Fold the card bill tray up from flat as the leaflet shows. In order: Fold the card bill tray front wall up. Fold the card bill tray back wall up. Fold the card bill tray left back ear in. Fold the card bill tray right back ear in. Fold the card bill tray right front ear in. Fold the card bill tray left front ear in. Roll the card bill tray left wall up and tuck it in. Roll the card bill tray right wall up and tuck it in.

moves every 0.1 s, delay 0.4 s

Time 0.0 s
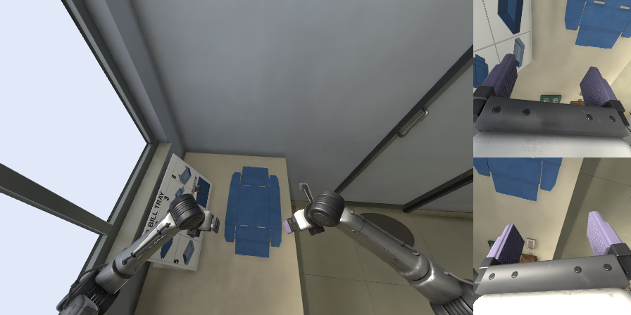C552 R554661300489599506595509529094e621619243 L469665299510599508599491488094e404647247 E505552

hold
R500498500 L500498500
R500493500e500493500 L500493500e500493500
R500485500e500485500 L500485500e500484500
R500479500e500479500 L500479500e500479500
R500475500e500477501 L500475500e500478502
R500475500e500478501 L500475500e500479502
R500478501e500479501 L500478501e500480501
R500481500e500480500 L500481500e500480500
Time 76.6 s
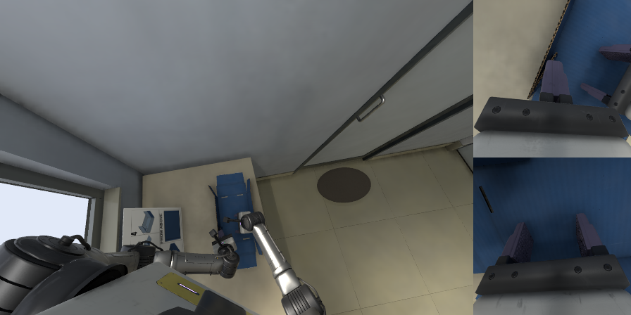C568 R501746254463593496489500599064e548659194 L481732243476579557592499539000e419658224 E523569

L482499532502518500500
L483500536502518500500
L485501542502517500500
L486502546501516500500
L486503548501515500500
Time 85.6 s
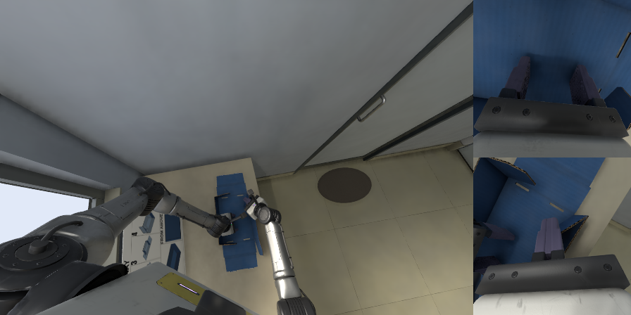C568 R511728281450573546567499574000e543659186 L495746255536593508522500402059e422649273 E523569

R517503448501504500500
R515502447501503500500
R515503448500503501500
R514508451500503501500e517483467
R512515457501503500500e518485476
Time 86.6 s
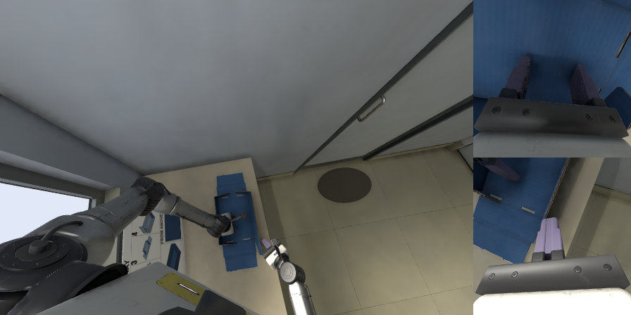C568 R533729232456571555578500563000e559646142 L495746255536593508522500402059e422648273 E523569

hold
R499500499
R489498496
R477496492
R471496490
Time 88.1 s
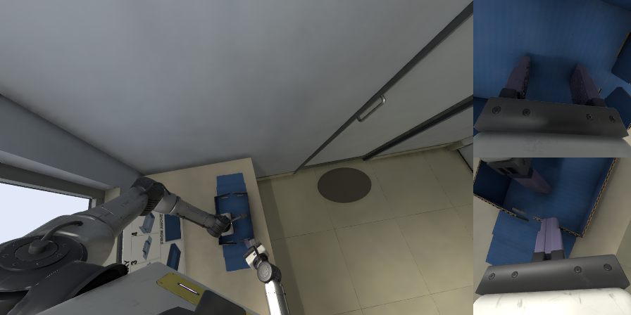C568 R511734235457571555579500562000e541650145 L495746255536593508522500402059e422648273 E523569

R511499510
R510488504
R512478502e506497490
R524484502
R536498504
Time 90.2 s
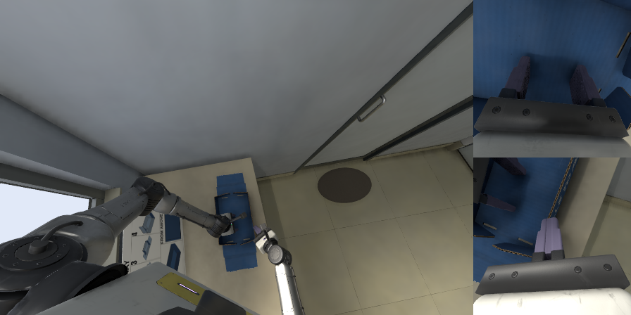C568 R522732248456571555578499563000e546654154 L495746255536593508522500402059e422649273 E523569

R484499469505484493500e517489485 L496473487501502500500
R486500469505484493500 L497473483500503500500
R486502470506484493500 L496478479500505499500
R487504472506484493500 L494485474501505499500
R488506472505485493500 L493493469501505499500
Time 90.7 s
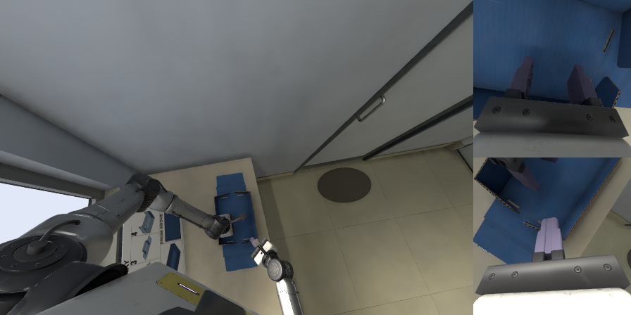C568 R518724236452572551563487577000e551648143 L495739253537593508520500402052e418646276 E523569

R490508473505485493500 L494499468500504500500
R490509474505484493500 L494502472500503500500
R491509475505484493500 L496503479500502500500
R490509475505484493500 L497502488500502500500
R490512473506485493500
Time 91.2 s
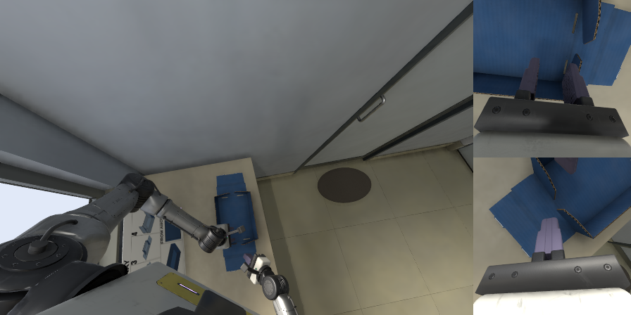C568 R510725219448574543532470590000e558643137 L492728240538592506512501401036e413646275 E523569

R490519472505487494500
R490525471503489495500
R491524476502493497500
R494520483501496498500
R497511492
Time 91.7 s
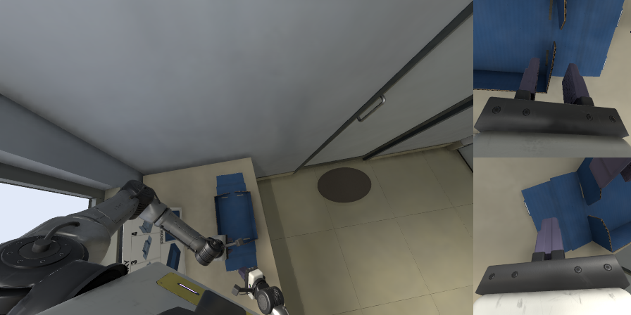C568 R505731204446577535500458591000e562642135 L490728230539592504508501400036e413648270 E523569

R499503497500499500500
hold
hold
L501510499501501498490
L502519499501501497478
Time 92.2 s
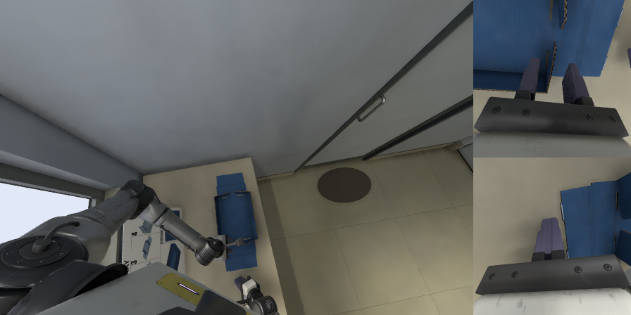C568 R501741193447578532486455588000e562644139 L490728231539592504508501400036e413648270 E523569

L503521499500501498500
L504517500
L502510501
hold
hold
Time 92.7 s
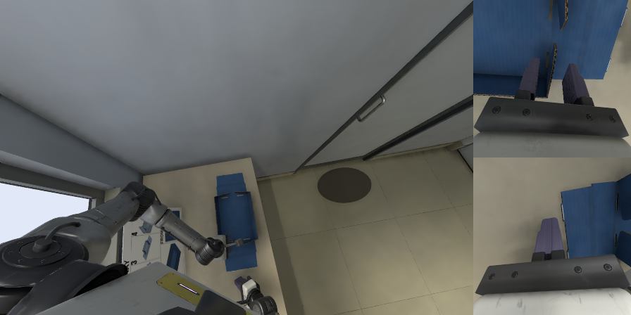C568 R501741193446578532486455588000e562644139 L490731231540591505507502400036e414649269 E523569

L500500500500500500486
hold
L500500500
hold
hold
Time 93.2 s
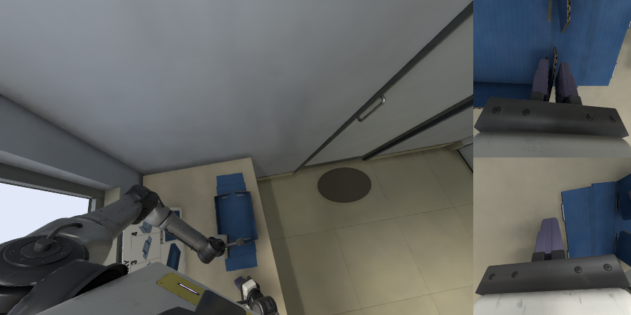C568 R501741193446578531486455588000e562644139 L492737230541591504507502400014e416650267 E523569

L501498501499500502500
L502496502497500505500
L503494502494500507500
L503493502493500508500
L502494502495501507500
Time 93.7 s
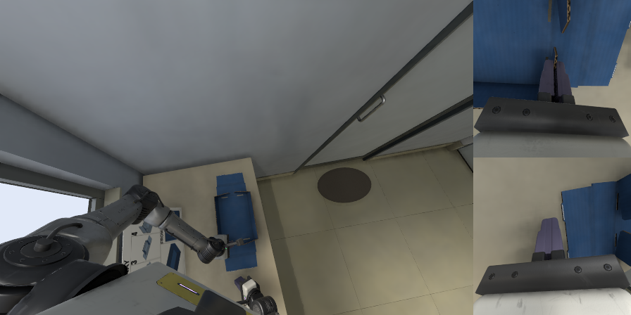C568 R501741193446578531486455588000e562644139 L492737230541591504507502400002e416650267 E523569

L502496501496501505500
hold
L501499500499500501500
L500500500
hold
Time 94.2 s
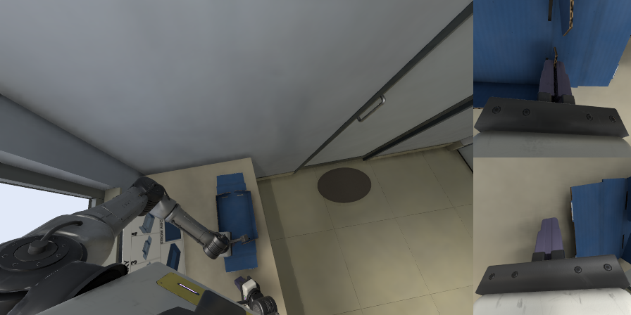C568 R501741193446578532486455588000e562644139 L493734232530595496506494400002e421648273 E523569

R499501502501500500500 L500500500499500500500
R498504508508500501500
R498507514515500502500
R500506517517500502500 L500502500500500500500
R500502517515500502500 L500504500501500501500
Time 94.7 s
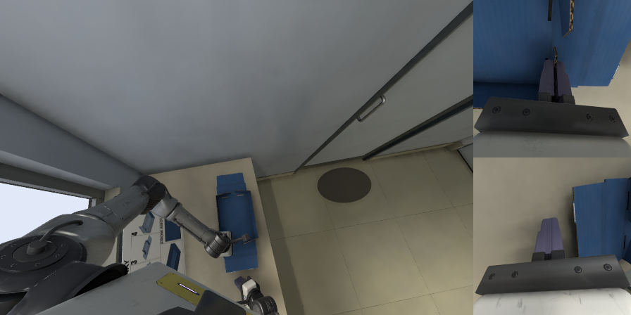C568 R501741193446578532486455588000e562644139 L493734232528596495506492400002e422648274 E523569

R498496515512500502500 L500508498503500502500
R498491513508500502500 L501511498504500503500
R497487513504500501500 L503511495503500504500
R498485514 L502510497503500504500
R498485513 L501507498502500503500
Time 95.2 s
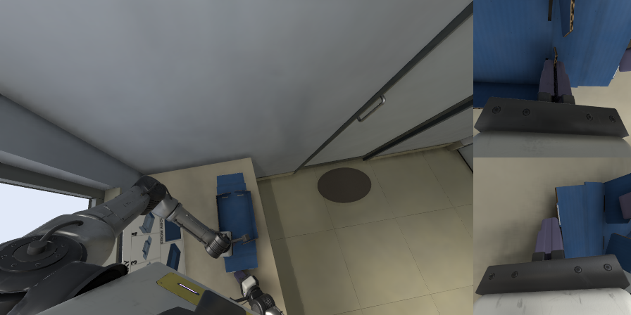C568 R500744201444566550488434574000e569648151 L493735232527596496506494400002e423648274 E523569

R498485511 L500504498
R498486510
R498489507
R500501497
R502514485498500500500
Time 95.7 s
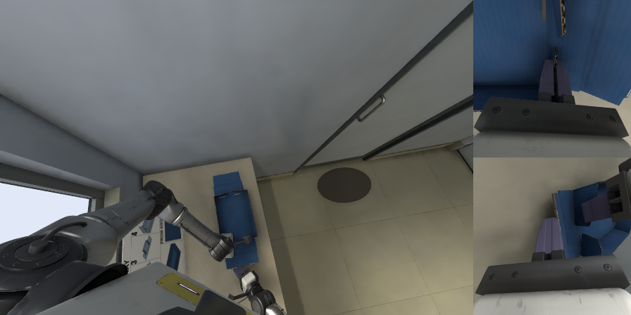C568 R499736207443563553489430570000e570647150 L494740231522598501506500400002e428651270 E523569

R503520476492500499500
R503520471486500498500
R503516473483500498500
R503511480483500498500
R502506489489500498500
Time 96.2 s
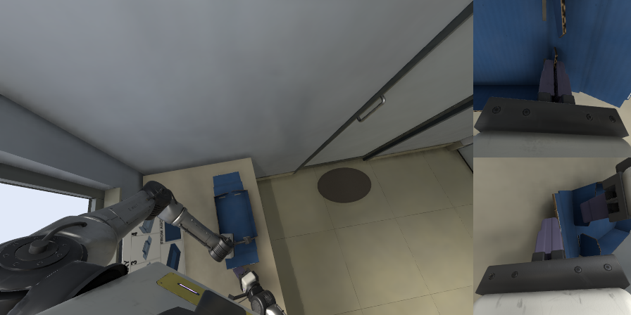C568 R499737205443564552488432572000e569647148 L494740231522598501506500400002e427651270 E523569

R501502495
hold
hold
L500500500
hold
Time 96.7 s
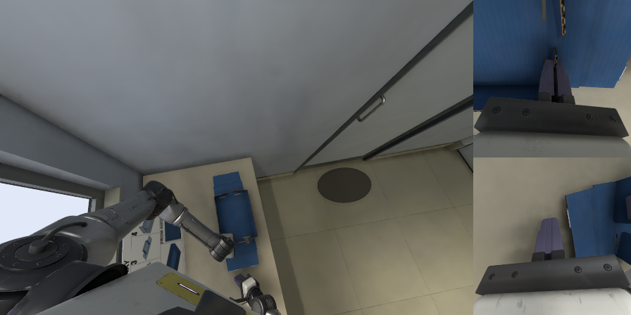C568 R501744195446577534486452587000e563645142 L494740231521598501506500400002e428651270 E523569

hold
hold
L500500500
hold
hold
hold
L500500500500500500524
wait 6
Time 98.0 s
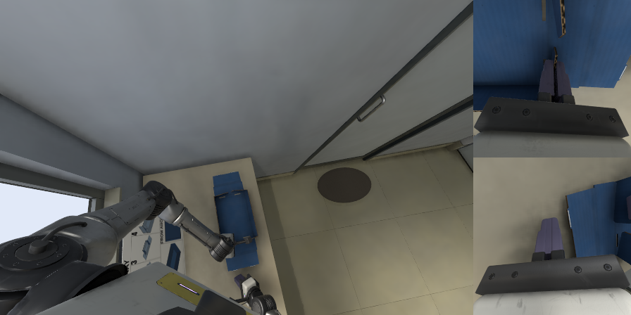C568 R501743195446577534486452587000e562645141 L494740231522598501506500400002e428651270 E523569

hold
hold
R502501502497498500500 L500496500
R507501504493494499500 L500489499500500500534
R508500505493495499500 L499481505500498500500
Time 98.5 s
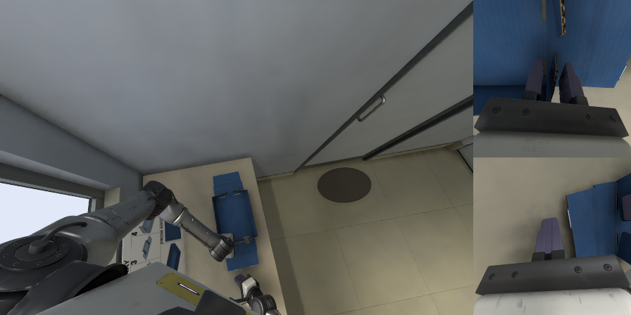C568 R501743195446577534486452587000e562645141 L494740231522598501506500400026e428651270 E523569

R504500503496498499500 L497475513501497498500
L496479527501495496500
L497489543501492494500
L499500553501490492500
L498507555501490492500
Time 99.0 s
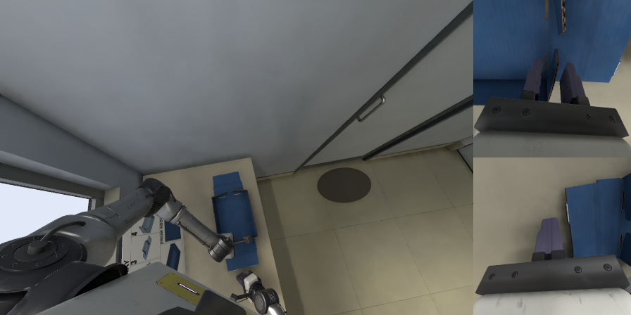C568 R503744196446580525481459589000e563646143 L494734232522598502508500400033e426649272 E523569

L497515549501492494500
L498522544501494495500
L499526529501496497500
L499527513
R500501500499500500500 L500523501
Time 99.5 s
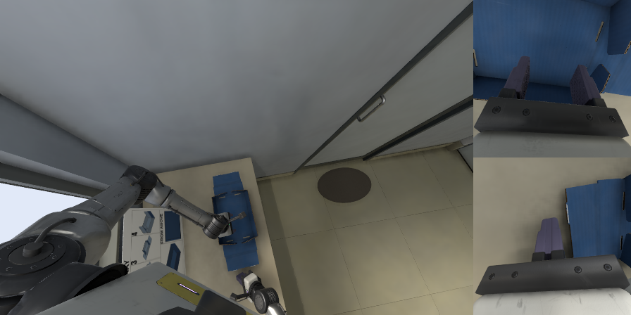C568 R503744196446580524481460589000e563646143 L492732257533594508524500403060e416643281 E523569

R500502501497500500500 L500516499
R499502505497500499500 L500511500
R499502507 L499510500
R498501509502500501500 L499510500
R498500512506500502500 L499510500500500500500
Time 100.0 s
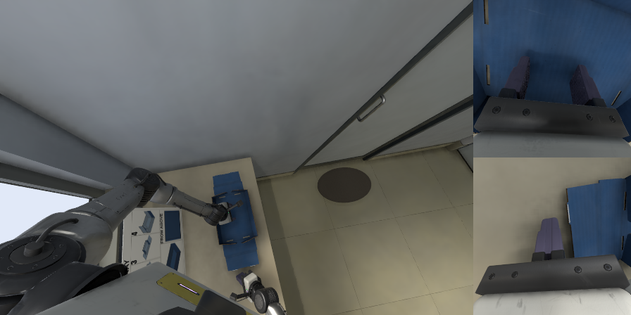C568 R503744196446581523480461590000e563646143 L491745267536593511528500404060e419644280 E523569

R498497513511500502500
R497493512515500503500
R496489516518500504500
R495485520520500504500
R495484521517500503500
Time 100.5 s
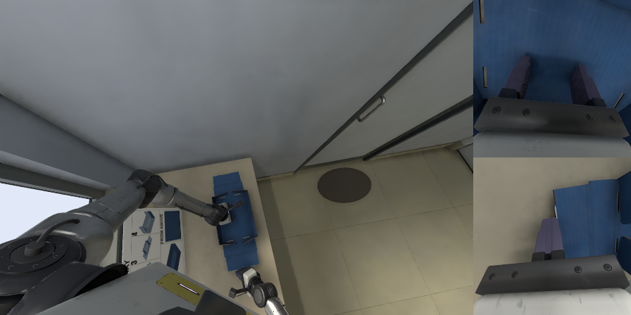C568 R502745201445579526481457588000e562648146 L491746267536593510528500404060e420645279 E523569

R496486519512500503500
R497491515507500502500
R498495509
hold
hold
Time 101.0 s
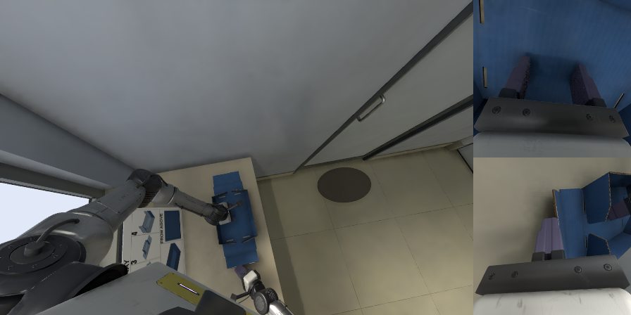C568 R501738206441565547484433572000e573647154 L491746267535593510528500404060e420645279 E523569

R498498503501500500524
R498491506
R497483512500499501538
R495482520
R494485527501500500540
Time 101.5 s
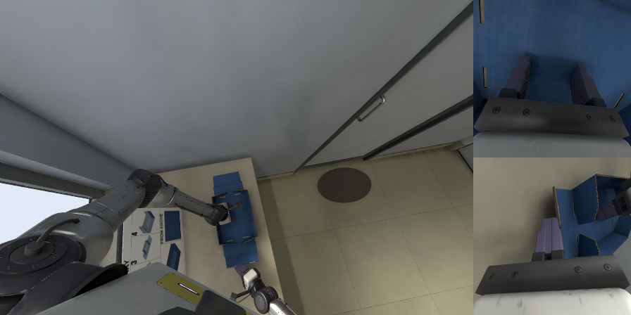C568 R501737208440563550484430570000e575648156 L491746267535593510528500404060e420645279 E523569

R493490530501500500540
R493495530500500500534
R493499531
R494502528
R495505524
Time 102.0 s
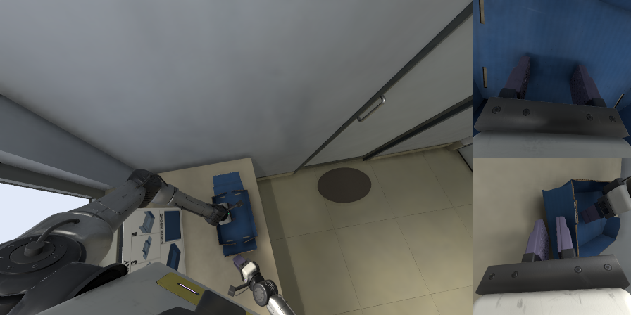C568 R499730217440562550484430569020e570647150 L491746267536593510528500404060e420645279 E523569

R496508517499500500493
R498509508496500499500
R500509500492500499486
R500508497489500498500
R501508497489500497500
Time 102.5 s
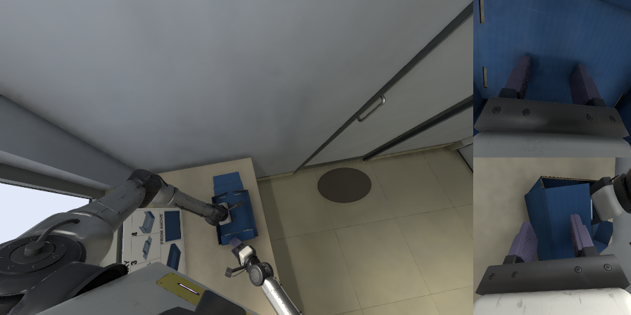C568 R495730232440562550484429569050e563652156 L491746267536593510528500404060e420645279 E523569

R501508496492500498500
hold
hold
hold
hold
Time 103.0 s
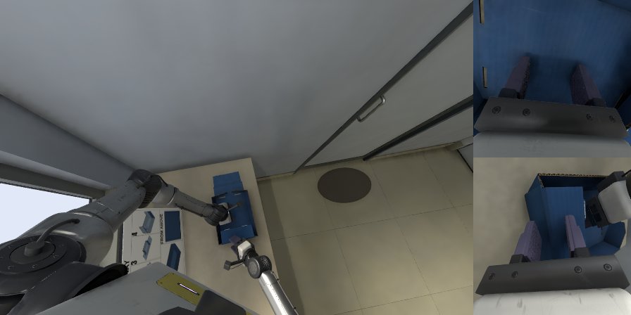C568 R495732234442569542483439577037e556653156 L491746267536593510528500404060e420645279 E523569

hold
hold
hold
hold
R502506494
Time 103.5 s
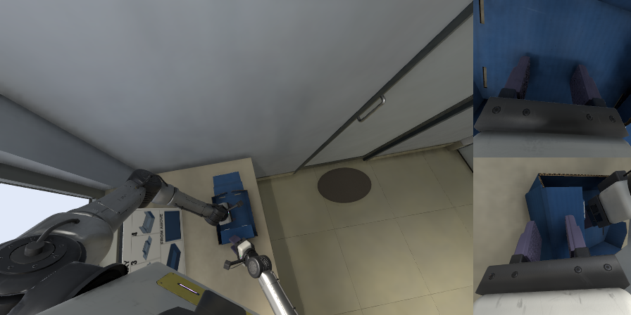C568 R495732234442570542483439577037e556653156 L491746267536593510528500404060e420645279 E523569

R502505492
R502505491496500499500
R502506490495500499500
R502508492495500499500
R501509494495500499500
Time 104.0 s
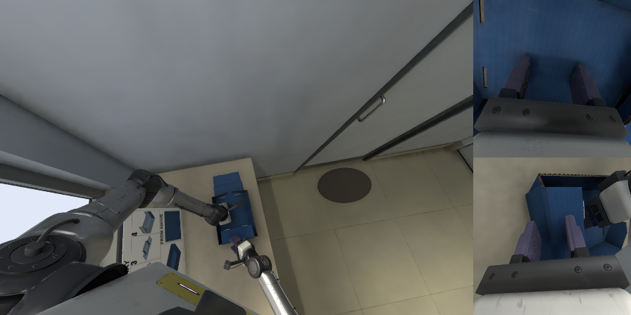C568 R495732234442570542483439577037e556653156 L491746267536593510528500404060e420645279 E523569

R501508496
hold
hold
hold
hold
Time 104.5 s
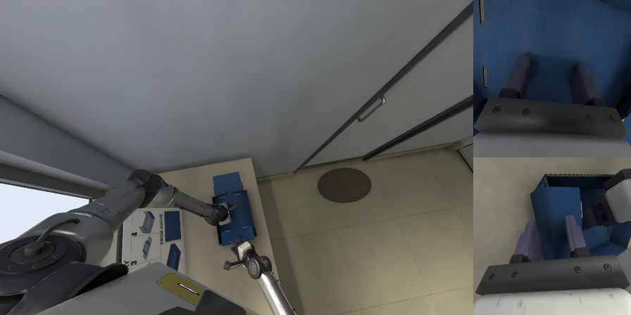C568 R495733232442572539482442580038e555653155 L491746267536593510528500404060e420645279 E523569

hold
R500506498495500499500
R500509500492500499500
R500510501491500498500
R500509501490500498493
